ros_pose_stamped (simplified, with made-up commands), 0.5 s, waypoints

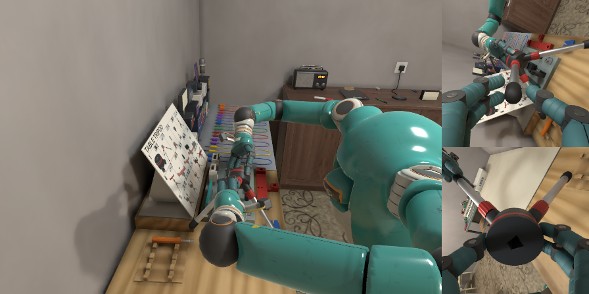R 447 8 254, 3 89 -45, 51 -40 -76, 56, tips 0 -39 145, 12 35 146, -12 34 146. L 459 199 324, -6 -94 -34, -31 34 -89, 26, tips 0 22 146, 12 -21 147, -12 -21 147. Base. Camera 453 751 747, 6 -88 -47, -100 -8 1
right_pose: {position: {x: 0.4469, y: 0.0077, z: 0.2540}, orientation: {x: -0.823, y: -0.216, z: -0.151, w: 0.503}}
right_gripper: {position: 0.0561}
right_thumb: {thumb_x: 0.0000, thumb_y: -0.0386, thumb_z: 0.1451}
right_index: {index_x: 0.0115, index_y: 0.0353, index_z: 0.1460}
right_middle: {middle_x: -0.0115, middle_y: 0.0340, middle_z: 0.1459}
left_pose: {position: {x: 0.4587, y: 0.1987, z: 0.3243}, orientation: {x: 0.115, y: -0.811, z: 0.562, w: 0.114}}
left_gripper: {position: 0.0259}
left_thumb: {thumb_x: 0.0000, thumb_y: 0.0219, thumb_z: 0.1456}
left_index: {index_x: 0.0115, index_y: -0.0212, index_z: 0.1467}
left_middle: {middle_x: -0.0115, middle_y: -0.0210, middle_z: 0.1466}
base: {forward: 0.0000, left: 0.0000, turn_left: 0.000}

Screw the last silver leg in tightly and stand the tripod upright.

right_pose: {position: {x: 0.4465, y: 0.0077, z: 0.2556}, orientation: {x: -0.822, y: -0.217, z: -0.152, w: 0.505}}
right_gripper: {position: 0.0412}
right_thumb: {thumb_x: 0.0000, thumb_y: -0.0002, thumb_z: 0.1324}
right_index: {index_x: 0.0115, index_y: 0.0042, index_z: 0.1364}
right_middle: {middle_x: -0.0115, middle_y: 0.0032, middle_z: 0.1364}
left_pose: {position: {x: 0.4567, y: 0.1987, z: 0.3267}, orientation: {x: 0.400, y: -0.717, z: 0.481, w: 0.307}}
left_gripper: {position: 0.0165}
left_thumb: {thumb_x: 0.0000, thumb_y: 0.0169, thumb_z: 0.1456}
left_index: {index_x: 0.0115, index_y: -0.0162, index_z: 0.1467}
left_middle: {middle_x: -0.0115, middle_y: -0.0160, middle_z: 0.1466}
